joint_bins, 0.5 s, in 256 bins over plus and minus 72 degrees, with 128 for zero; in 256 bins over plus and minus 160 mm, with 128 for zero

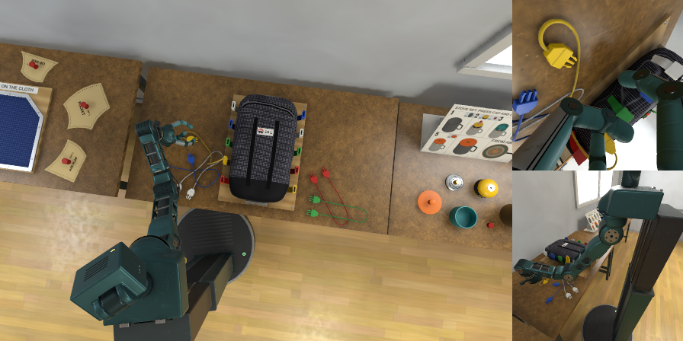R joints -11 33 75 -9 -110 89, 555 -36 82, 8 -75 -66, 14 -65 75, 52, tips 0 29 107, 32 18 153, -32 18 152. Torso joints 676. Base. Camera 182 -321 1524, 12 0 -99, -11 -99 -1

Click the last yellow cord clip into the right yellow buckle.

131 133 118 141 138 151 90 128 128 128 128 128 128 128 128 128 128 128 128 128
